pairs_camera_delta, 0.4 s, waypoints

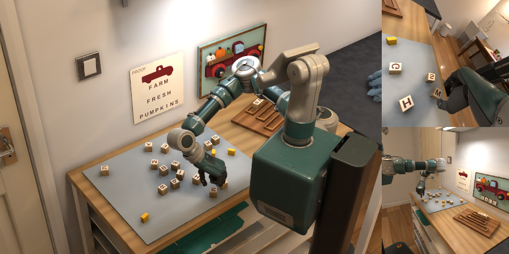R 75 189 1666, 0 80 60, 100 2 -3, 23, tips 15 20 124, 15 73 125, 6 43 74, -10 40 66, -21 39 59. Base. Camera 1220, 0 -80 -60

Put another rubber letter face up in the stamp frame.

position x=+1 y=+14 z=+14 grip=+1 thumb thumb_x=+0 thumb_y=+0 thumb_z=+0 index index_x=+0 index_y=+0 index_z=+0 middle middle_x=+0 middle_y=+0 middle_z=+0 ring ring_x=+0 ring_y=+0 ring_z=+0 little little_x=+0 little_y=+0 little_z=+0
